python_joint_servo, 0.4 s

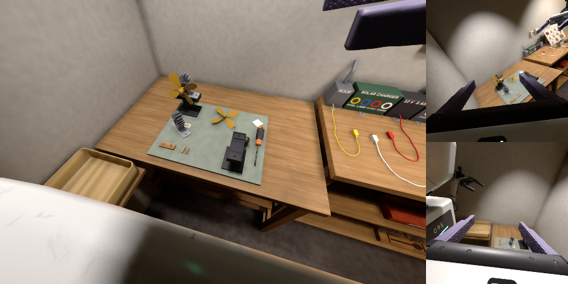R joints 58 31 -6 118 -69 83 -7, 363 -60 512, 4 97 -22, 100 -5 -3, 128. L joints 129 127 -51 115 -45 94 -23, 207 439 525, 87 -39 -30, -46 -87 -20, 128. Torso joints 390. Base. Head 15 53. Camera 142 19 551, 58 16 -80, 26 -97 0
right.servo_j([1.008, 0.544, -0.102, 2.066, -1.197, 1.453, -0.115])
right.gripper.move(0.128)
left.servo_j([2.255, 2.213, -0.889, 2.015, -0.784, 1.649, -0.396])
left.gripper.move(0.128)
torso.move(0.390)
base.move(0.000, 0.000, 0.000)
head.move(0.263, 0.927)

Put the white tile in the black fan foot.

right.servo_j([0.991, 0.553, -0.154, 2.010, -1.259, 1.463, -0.169])
right.gripper.move(0.088)
